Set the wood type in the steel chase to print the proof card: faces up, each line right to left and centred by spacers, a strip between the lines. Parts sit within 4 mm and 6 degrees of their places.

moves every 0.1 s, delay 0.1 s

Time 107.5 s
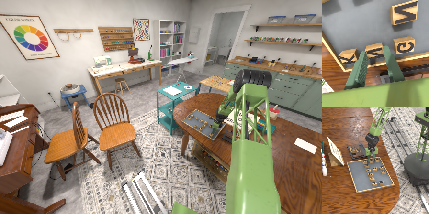C537 R638719433500600500570499571035e614557376

R501488500
R506482499
R513480498
R525481497
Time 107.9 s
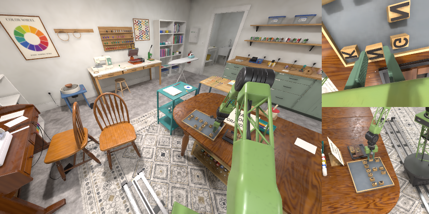C537 R639713432501600501570499571035e614554374

R536484497
R544490496
R546494495
R547498495
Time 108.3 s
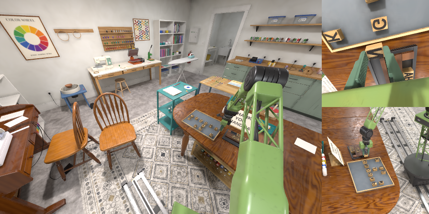C537 R655707431500600500570500571035e622552369

R547500495500500500500
R547501495
R546502495
R542505495
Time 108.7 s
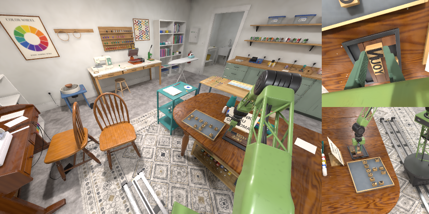C537 R675707429500600500570500571035e634556365

R536508496
R526511497
R515512499
R507509499
